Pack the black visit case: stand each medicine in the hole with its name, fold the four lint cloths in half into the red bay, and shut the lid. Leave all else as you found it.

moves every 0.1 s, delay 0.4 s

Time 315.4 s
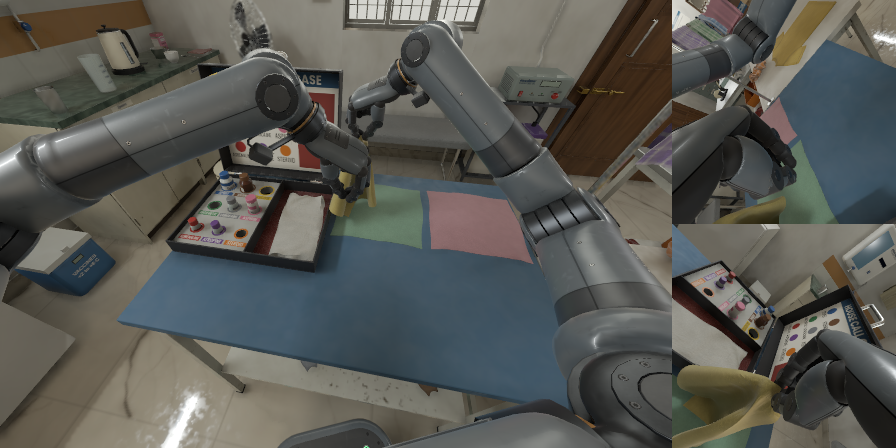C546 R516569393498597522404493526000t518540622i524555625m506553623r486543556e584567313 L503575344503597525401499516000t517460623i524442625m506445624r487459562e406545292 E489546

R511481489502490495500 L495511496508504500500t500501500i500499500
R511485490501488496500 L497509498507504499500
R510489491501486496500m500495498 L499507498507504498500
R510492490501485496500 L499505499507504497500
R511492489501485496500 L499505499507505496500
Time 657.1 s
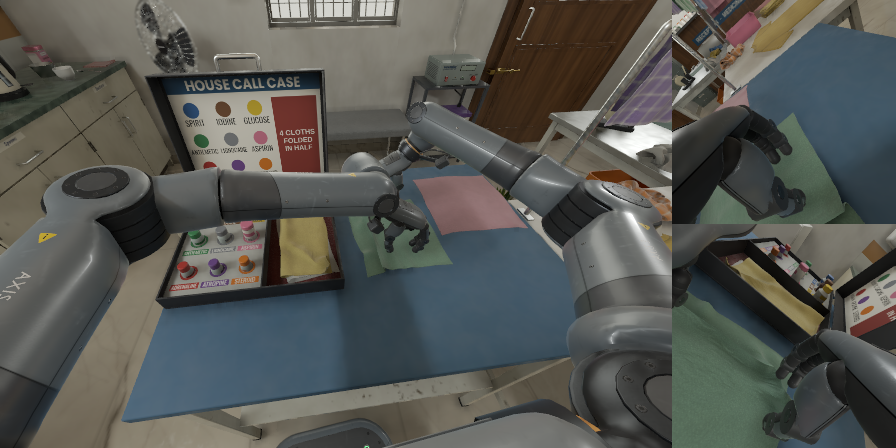C546 R532614385499600500401499486042t517517624i526575625m506574625r487540567e589562311 L539614344501600500401501488042t517484623i526425625m506425625r487460566e436550302 E489546

R498507500500498500500m500503501r500500501 L499506500500498500500
R498510501500497500500 L499510501500497500500
R498511501500497500500t500499500 L499511501500497500500
R498510501 L500509500500497500500
R498507501500499500500 L500506500
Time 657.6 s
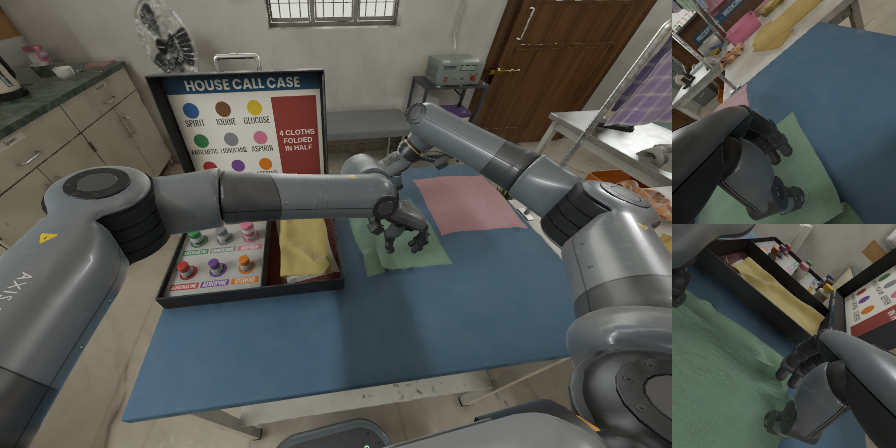C546 R531615385499600500401499486038t517520623i526574624m506575624r487541567e589562311 L539615344501600500401501487039t517481624i526426625m506426625r487460567e436550302 E489546

hold
hold
hold
R500503500500500498500 L500503500
R500506500501499497500 L500506500
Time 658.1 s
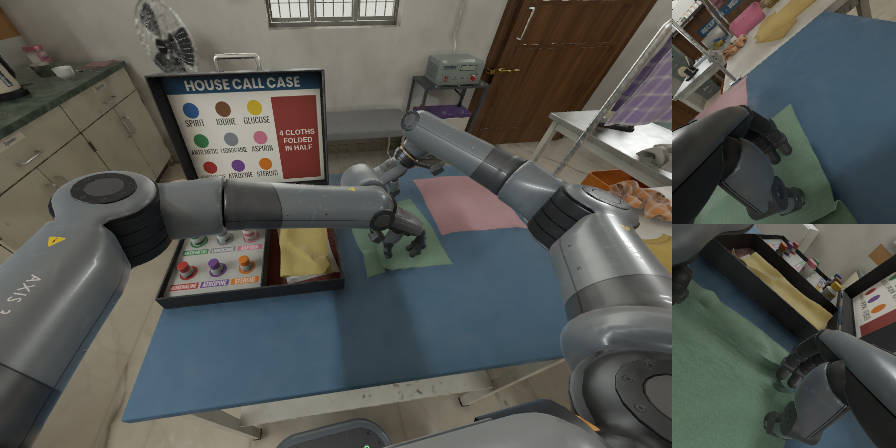C546 R530620386498600499402498482040t516519623i526574625m506575625r487541567e586564312 L539619344501600500402501482040t517481624i526425624m506425625r487460567e436552302 E489546

R499506500e500498500 L499506500500500499500
R500506499500500500500 L499505500
hold
L500504500
hold
hold
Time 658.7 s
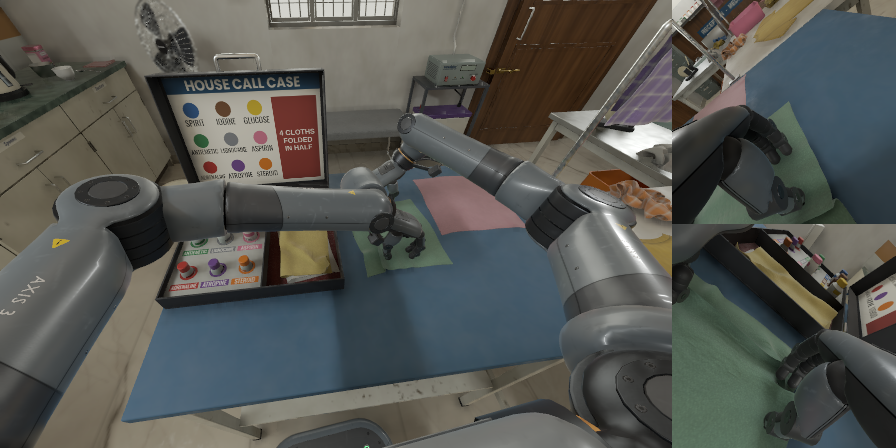C546 R530621386501600500402501481040t516519623i526574625m506575625r487541567e585564312 L539621344501600500402502482040t517482624i526425624m506425625r487460567e436553302 E489546

R501503500499500500500
R501503500499500501500i500501500
hold
hold
Rt500505500i500496500m500495500 Lt500494500i500504500m500505500
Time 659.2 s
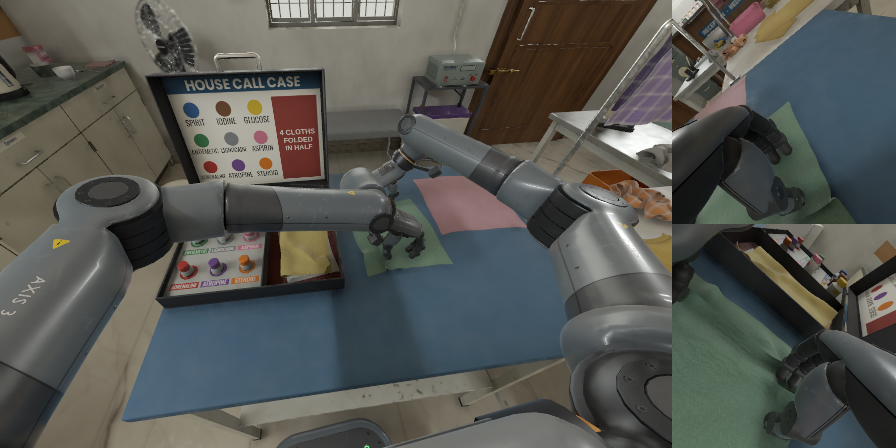C546 R530622386500600500402501481040t516519623i526574624m506575625r487541567e586564313 L539621345502600501402502482040t517482624i526425624m506425625r487460567e437553303 E489546

hold
Ri500496500 Li500504500m500505500
Rt500504500i500496500m500495500 Lt500493500i500504500m500505500
Rt500504500i500496500m500495500 Li500504500m500505500
Ri500496500m500499500 Lt500493499i500504500m500505500
Rt500504500i500496500 Lt500492499i500504500m500505500
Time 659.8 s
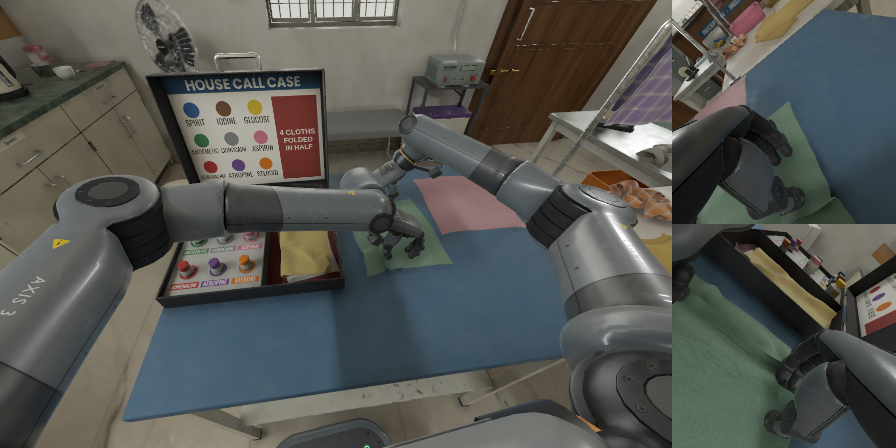C546 R530622386499600500402499481035t516522623i526572624m506573625r487541567e586564313 L539621345501600501402501482036t517481624i526428624m506428625r487460567e437553303 E489546

Rt500504500i500496500 Lt500491499i500504500m500505500
Ri500496500 Lt500496499i500504500m500506499
Rt500505500i500495500 Li500504500m500506499
Ri500495500 Li500504500m500506500
Rt500505500i500495500m500499500 Li500505500m500505500
